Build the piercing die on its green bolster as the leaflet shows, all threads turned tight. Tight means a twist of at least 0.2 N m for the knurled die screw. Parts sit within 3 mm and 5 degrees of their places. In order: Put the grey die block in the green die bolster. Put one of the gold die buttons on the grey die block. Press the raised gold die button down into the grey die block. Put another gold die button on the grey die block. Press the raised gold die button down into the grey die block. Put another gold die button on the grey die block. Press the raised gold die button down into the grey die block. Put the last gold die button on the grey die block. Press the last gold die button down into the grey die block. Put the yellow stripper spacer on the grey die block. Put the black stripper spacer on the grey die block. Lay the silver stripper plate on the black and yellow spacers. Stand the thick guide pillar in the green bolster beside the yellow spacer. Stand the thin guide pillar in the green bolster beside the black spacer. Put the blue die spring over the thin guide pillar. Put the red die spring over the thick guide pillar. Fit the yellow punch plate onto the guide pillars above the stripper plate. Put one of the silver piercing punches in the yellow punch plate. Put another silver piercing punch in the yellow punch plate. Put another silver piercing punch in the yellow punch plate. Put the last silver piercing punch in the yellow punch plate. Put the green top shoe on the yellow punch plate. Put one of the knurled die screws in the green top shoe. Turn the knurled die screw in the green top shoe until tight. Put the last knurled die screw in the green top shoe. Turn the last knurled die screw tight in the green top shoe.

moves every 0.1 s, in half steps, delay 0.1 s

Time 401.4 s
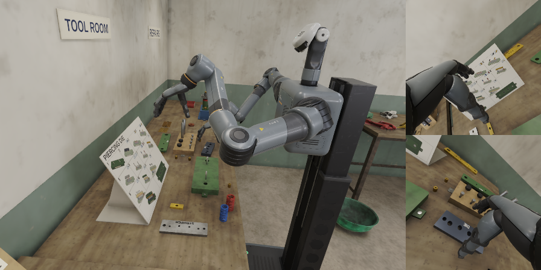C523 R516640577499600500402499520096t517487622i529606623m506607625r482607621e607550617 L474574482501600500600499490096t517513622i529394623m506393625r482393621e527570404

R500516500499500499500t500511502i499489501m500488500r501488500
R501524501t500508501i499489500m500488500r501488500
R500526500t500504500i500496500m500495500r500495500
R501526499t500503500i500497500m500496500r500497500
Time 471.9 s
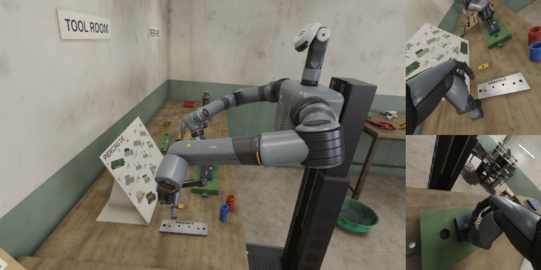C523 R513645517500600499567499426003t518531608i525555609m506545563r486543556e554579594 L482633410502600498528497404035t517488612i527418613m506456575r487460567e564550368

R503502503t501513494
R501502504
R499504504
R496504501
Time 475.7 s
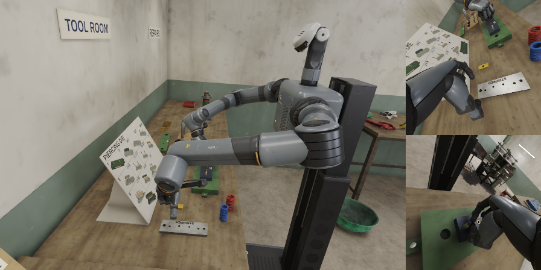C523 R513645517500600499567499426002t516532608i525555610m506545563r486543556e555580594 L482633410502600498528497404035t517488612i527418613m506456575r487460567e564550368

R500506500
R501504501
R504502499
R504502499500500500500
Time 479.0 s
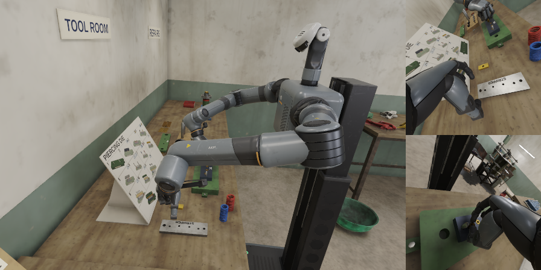C523 R513645517500600499567499426002t518531608i525555610m506545563r486543556e554580594 L482633410502600498528497404035t517488612i527418613m506456575r487460567e564550368

hold
R500504503
hold
hold
R500502506
R501502504
hold
R501504501
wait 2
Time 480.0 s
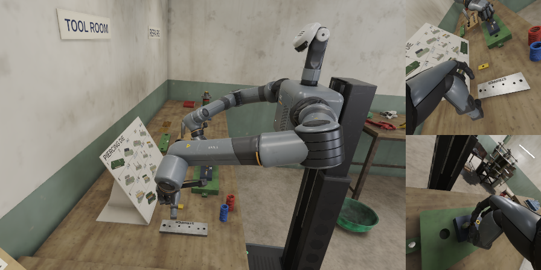C523 R513645517500600499567499426002t517531608i525555610m506545563r486543556e555580594 L482633410502600498528497404035t517488612i527418613m506456575r487460567e564550368

R503502503
hold
hold
R501502501
R501504501
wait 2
R506502503
R504502501
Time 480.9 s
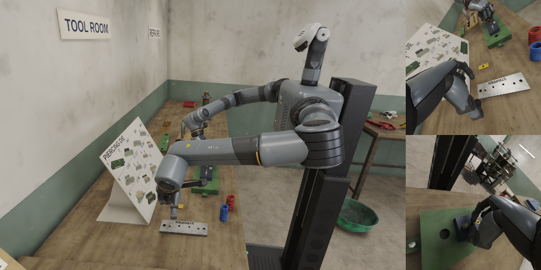C523 R513645517500600499567499426002t517531608i525555610m506545563r486543556e555580594 L482633410502600498528497404035t517488612i527418613m506456575r487460567e564550368

hold
hold
R500504500
hold
R503504500
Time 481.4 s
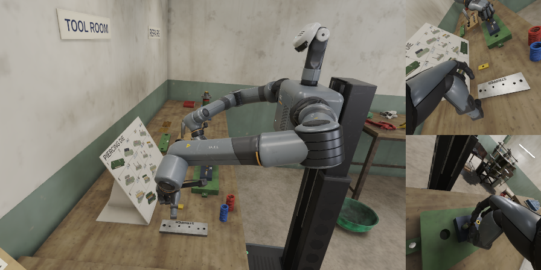C523 R513645517500600499567499426002t517531608i525555610m506545563r486543556e555580594 L482633410502600498528497404035t517488612i527418613m506456575r487460567e564550368

R506500500
hold
R506498500
R506498497
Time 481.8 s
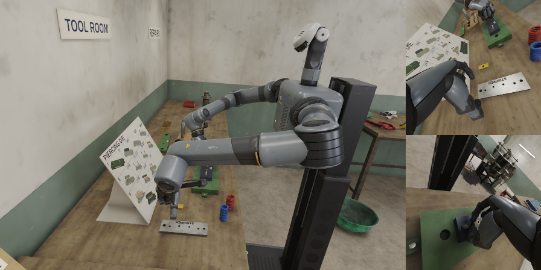C523 R513645517500600499567499426002t517531608i525555610m506545563r486543556e555580595 L482634410502600498528497404035t517488612i527418613m506456575r487460567e564550368

R503500497
R500502497
hold
R500504497
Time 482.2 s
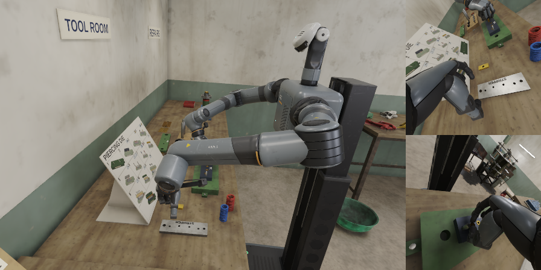C523 R513645517500600499567499426002t517531608i525554610m506545563r486543556e555580594 L482633410502600498528497404035t517488612i527418613m506456575r487460567e564550368

hold
R500500494
hold
R500502497
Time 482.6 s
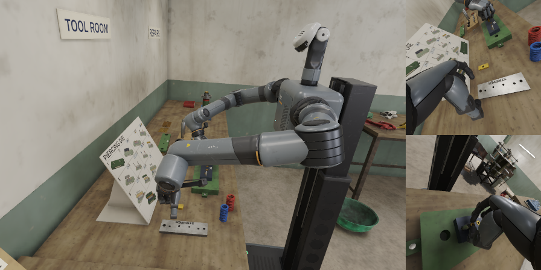C523 R513645517500600499567499426002t517531608i525554610m506545563r486543556e555580594 L482633410502600498528497404035t517488612i527418613m506456575r487460567e564550368

R500502500
hold
R500504500
R500502497
R497500494
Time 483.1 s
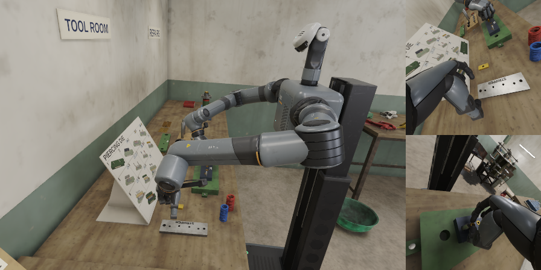C523 R513645517500600499567499426002t517531608i525554610m506545563r486543556e555580594 L482633410502600498528497404035t517488612i527418613m506456575r487460567e564550368

hold
R496498493
R496496496
R499498499
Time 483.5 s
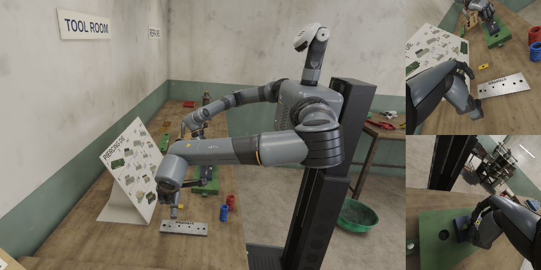C523 R513645516500600499567499426002t518531608i525554610m506545563r486543556e554580594 L482633410502600498528497404035t517488612i527418613m506456575r487460567e564550368

R501500501
R501502501
R501504501
R501506501
hold
R499504501
R497500503
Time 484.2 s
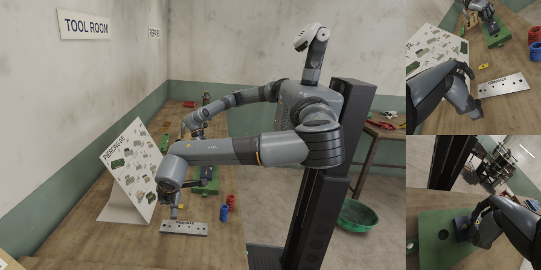C523 R513645516500600499567499426002t518531608i525554610m506545563r486543556e554580594 L482633410502600498528497404035t517488612i527418613m506456575r487460567e564550368

hold
R496500504
R496498504
R497498503
R499500501
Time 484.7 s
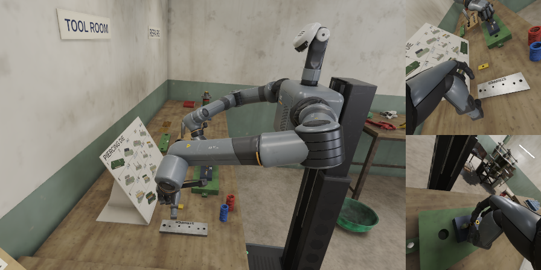C523 R513645517500600499567499426002t518531608i525555610m506545563r486543556e554580594 L482633410502600498528497404035t517488612i527418613m506456575r487460567e564550368

R500502500
R500504500
R499506501
hold
R496502501
R496500504
R499502504
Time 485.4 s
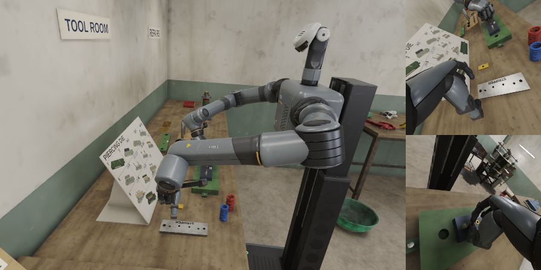C523 R513645517500600499567499426002t518531608i525555610m506545563r486543556e554580594 L482633410502600498528497404035t517488612i527418613m506456575r487460567e564550368

hold
R500504503
hold
R500506503
R499504504
R500502506
R499502504
R500502503
R500504503
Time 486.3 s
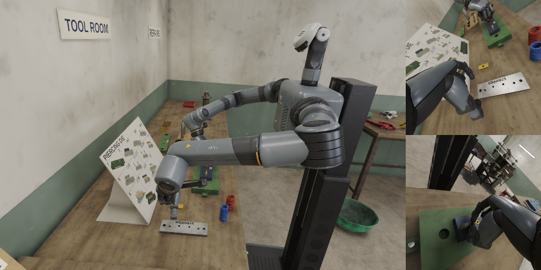C523 R512645517500600499567499426002t518531608i525555610m506545563r486543556e555580594 L482633410502600498528497404035t517488612i527418613m506456575r487460567e564550368

hold
R500506503
R499504504
R499502507
R500502506
R501502504
R501504501
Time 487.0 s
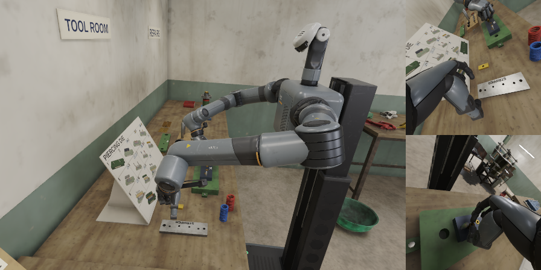C523 R512645517500600499567499426002t518531608i525555610m506545563r486543556e555580594 L482633410502600498528497404035t517488612i527418613m506456575r487460567e564550368

hold
R500506503
R501504504
R502502507
R501502504
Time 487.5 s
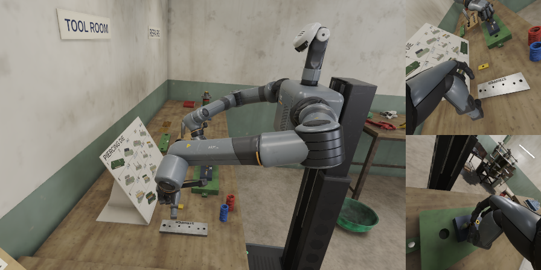C523 R512645517500600499567499426002t518531608i525555610m506545563r486543556e555580594 L482633410502600498528497404035t517488612i527418613m506456575r487460567e564550368

hold
R501504501
hold
R501506501
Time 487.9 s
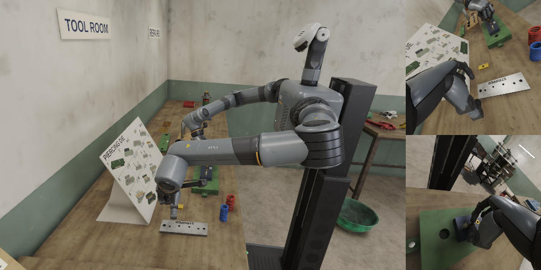C523 R513645517500600499567499426002t518531608i525555610m506545563r486543556e555580594 L482633410502600498528497404035t517488612i527418613m506456575r487460567e564550368

R501504504
R504502507
R504502510
R504500510
R503498503
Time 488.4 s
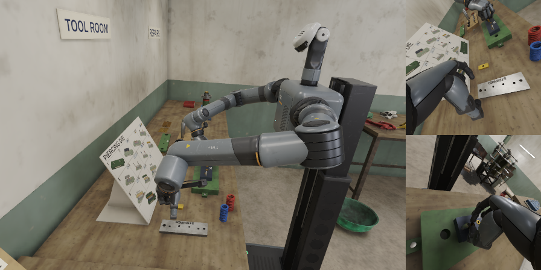C523 R513645518500600499567499426002t517531608i525555610m506545563r486543556e555580595 L482634410502600498528497404035t517488612i527418613m506456575r487460567e564550368

hold
R500502497
hold
R501504499
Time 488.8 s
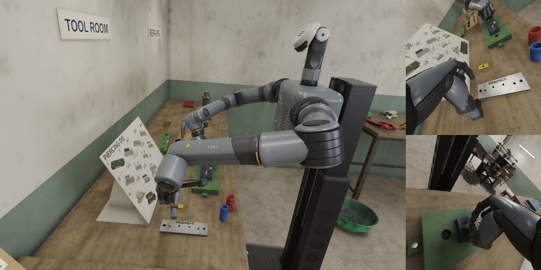C523 R513645518500600499567499426002t518531608i525555610m506545563r486543556e555580595 L482633410502600498528497404035t517488612i527418613m506456575r487460567e564550368

R500506500
R501504499
R503502497
hold
hold
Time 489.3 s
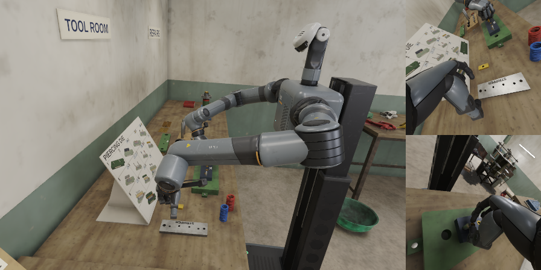C523 R513645518500600499567499426002t518531608i525554610m506545563r486543556e555580595 L482633410502600498528497404035t517488612i527418613m506456575r487460567e564550368

hold
R503500497503500497500
R501502496510500493500
R500502494515500487500
R498502493517500486500
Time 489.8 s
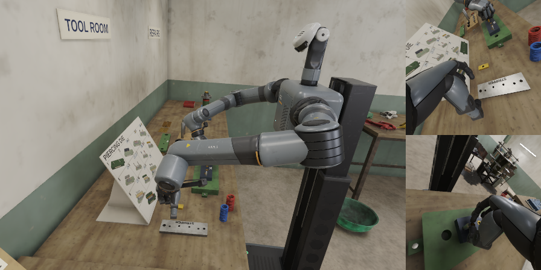C523 R513645518501600501567500426002t518531608i525554610m506545563r486543556e554580593 L482633410502600498528497404035t517488612i527418613m506456575r487460567e564550368

R498502493517500486500
R498502493518500487500
R498500493515500490500
R500500494508500494500
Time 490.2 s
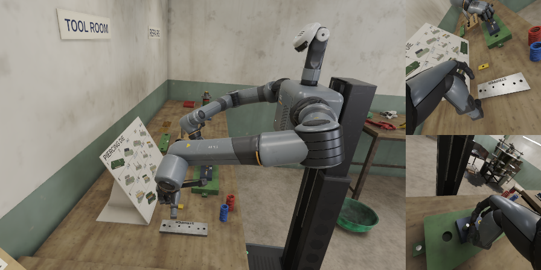C523 R513645517512598515567503426002t518531608i525554610m506545563r486543556e548580587 L482633410502600498528497404035t517488612i527418613m506456575r487460567e564550368

R501502496503500497500
R501502499
hold
hold
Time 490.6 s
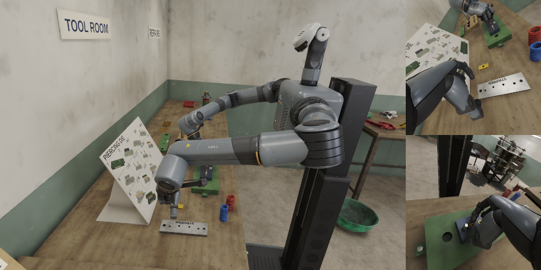C523 R513645517515597519567504426002t518531608i525554610m506545563r486543556e547580585 L482633410502600498528497404035t517488612i527418613m506456575r487460567e564550368

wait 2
R500502497506500497500
R499504496510500496500
R499504496511500497500
R499506496511500497500
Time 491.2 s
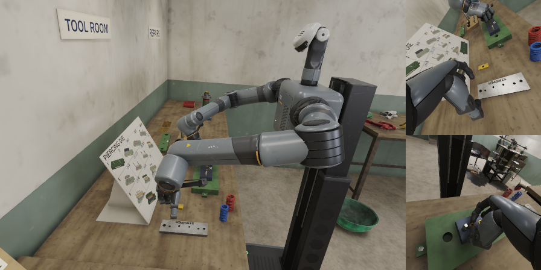C523 R513645517516596521567505426002t518531608i525554610m506545563r486543556e546580584 L482633410502600498528497404035t517488612i527418613m506456575r487460567e564550368

R499510499
R499512499
hold
hold
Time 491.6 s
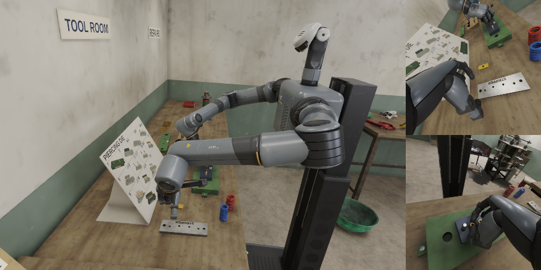C523 R513646517517595527567509427002t518531608i525554609m506545563r486543556e544580581 L482633410502600498528497404035t517488612i527418613m506456575r487460567e564550368

R501506501
R501506504
R501508504
R501510504
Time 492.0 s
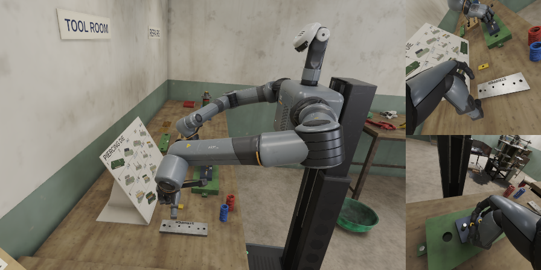C523 R513646517517595527567509427002t518531608i525554609m506545563r486543556e544580582 L482633410502600498528497404035t517488612i527418613m506456575r487460567e564550368

R501512504
hold
hold
R501508504t501507498i500495497
R501502504t500500501i500499500
